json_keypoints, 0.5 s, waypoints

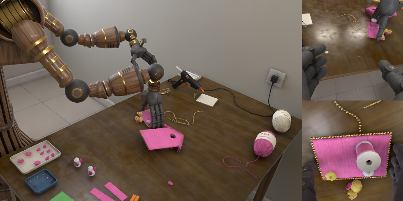R 591 -409 20, 0 1 -100, 9 -100 -1, 126, tips 0 -76 145, 23 74 147, 0 74 147, -23 74 147. L 682 -110 126, 9 -88 -47, -98 -15 9, 90, tips 0 54 145, 23 -53 147, 0 -53 147, -23 -53 147. Camera 69 -1421 814, 39 76 -53, 91 -40 9
{"right": {"points": [591.3, -410.3, 140.2, 584.7, -336.7, 20.7, 597.2, -482.2, 19.6], "thumb": [0.0, -75.7, 145.2], "index": [23.0, 74.2, 146.7], "middle": [0.0, 74.2, 146.7], "ring": [-23.0, 74.2, 146.8]}, "left": {"points": [671.9, -4.8, 182.5, 628.5, -118.5, 131.5, 736.4, -102.2, 121.2], "thumb": [0.0, 54.4, 145.1], "index": [23.0, -52.8, 146.6], "middle": [0.0, -52.9, 146.5], "ring": [-23.0, -52.6, 146.6]}}

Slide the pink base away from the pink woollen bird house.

{"right": {"points": [591.5, -394.8, 140.2, 586.4, -321.2, 20.7, 596.0, -466.8, 19.7], "thumb": [0.0, -75.5, 145.3], "index": [23.0, 73.5, 146.6], "middle": [0.0, 73.3, 146.6], "ring": [-23.0, 73.4, 146.9]}, "left": {"points": [671.7, -4.9, 183.3, 628.2, -118.6, 132.3, 736.2, -102.3, 121.9], "thumb": [0.0, 54.2, 144.7], "index": [23.0, -53.2, 146.5], "middle": [0.0, -53.2, 146.5], "ring": [-23.0, -52.9, 146.5]}}
